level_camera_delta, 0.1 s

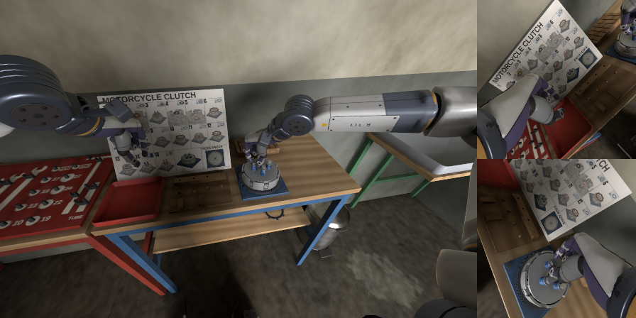R 53 370 417, 0 100 0, -72 0 69, 9, tips 15 30 125, 15 64 125, 7 43 74, -9 40 66, -21 40 59. L -252 274 325, 0 100 0, -9 0 -100, 11, tips 15 -28 124, 15 -66 126, 7 -43 74, -10 -40 66, -22 -39 59. Base. Camera 1307, 0 65 76, 100 0 0

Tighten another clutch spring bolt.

R500500500500496500499t500500500i500500500m500500500r500500500l500500500 L500500500500500500501t500500500i500500500m500500500r500500500l501500500 B500500500
